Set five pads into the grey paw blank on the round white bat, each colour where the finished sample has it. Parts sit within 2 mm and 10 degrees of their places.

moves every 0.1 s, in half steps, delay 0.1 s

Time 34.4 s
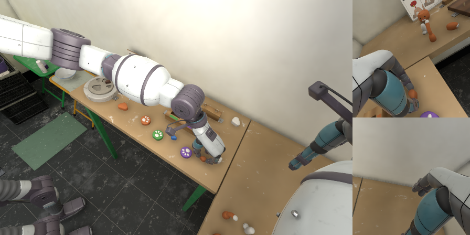C553 R591585292500600501587499550119t521486652i530630654m506630655e494558196 L538646311501600500415500553008t522462653i523421654m509446590e416586379

L498474501m500500496
L496446505500498500500m500500496
L488428512500494500500m500500496
L469434526500486500500e479478547
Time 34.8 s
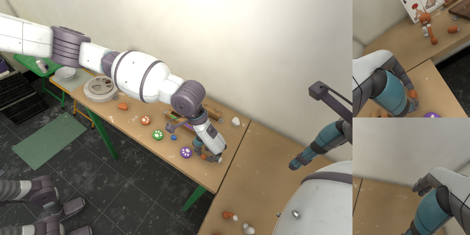C553 R591585292500600501587499550119t521486652i530630654m506630655e494558196 L538640312501600500415501553008t522462653i523421654m509446585e416584381

L449456543501478502500m500500496
L432478557499470503500
L421494566498466501500
L415502572500464500500t500492498m500499498
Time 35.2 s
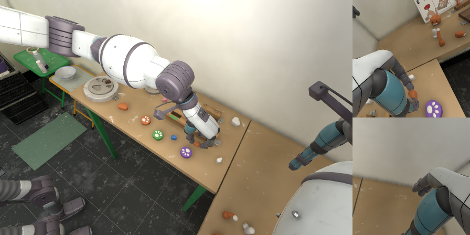C553 R591585292500600501587499550119t521486652i530630654m506630655e494558196 L527629320501600500408500538008t522461653i523421654m509446581e408582393

L415502572501462502500
L415502572499462503500e419514551
L414502570501462502500e419510548
L414502570501462502500e418510542
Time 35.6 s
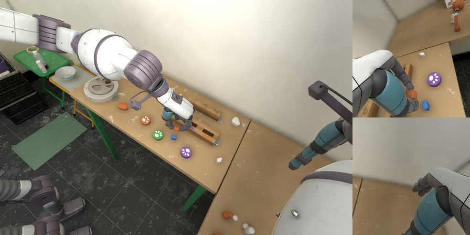C553 R591585292500600501587499550119t521486652i530630654m506630655e494558196 L509629336501600500401501511008t521461653i523421654m509445579e389587405

L414502570501462502500
L415502572501464502500
L415502572501464502500
L415502572502462503500e423496530
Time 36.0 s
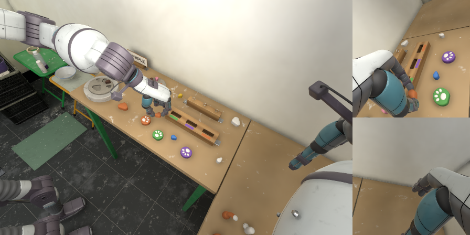C553 R591585292500600501587499550119t521486652i530630654m506630655e494558196 L490629351502600500402502483008t521461653i523421654m509445579e369590414

L415502572500462504500e424490529
L415504572499462503500e420490527
L415504572501462502500e420488522
L415502572502462503500e422484521
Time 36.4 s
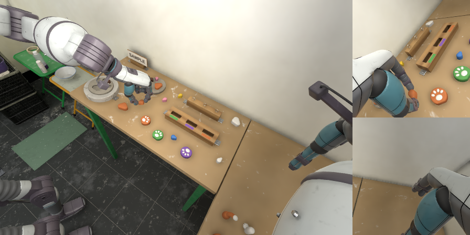C553 R591585292500600501587499550119t521486652i530630654m506630655e494558196 L471629367501600499410501456008t521461653i523421654m509445579e351588420

L414502570502462503500e424480520
L412504571501462502500e423478519
L413502573501462502500e423474519
L415502572501462502500e426468517
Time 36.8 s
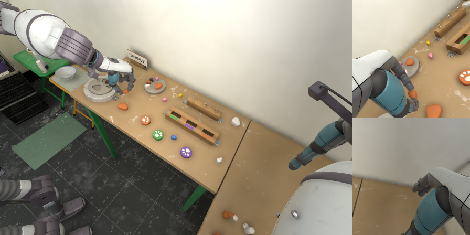C553 R591585292500600501587499550119t521486652i530630654m506630655e494558196 L452629382501600500427501432008t521461653i523421654m509445579e333584424

L415502572501462502500e428464513
L417502571500462504500e430460512
L419502567500464504500e435458511
L434502556501472502500e447462509
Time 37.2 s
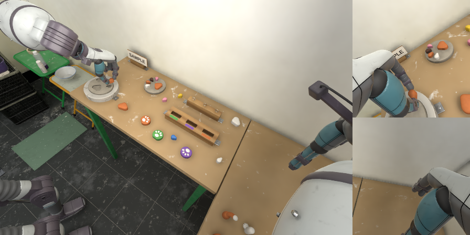C553 R591585292500600501587499550119t521486652i530630654m506630655e494558196 L434629397501600500449500414008t521461653i523421654m509445579e316576428

L452508541501480502500e462472507
L473516525501488502500
L490526511501494502500
L497528502
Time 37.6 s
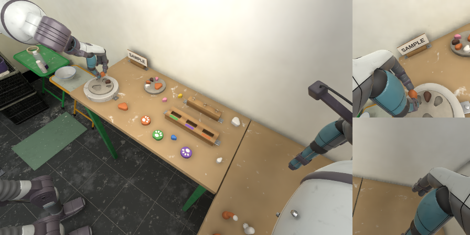C553 R591584292500600501587499550119t521486652i530630654m506630655e494558196 L423630406501600500463501407008t521461653i523421654m509445579e307569429

L500520500
L500510500
hold
hold
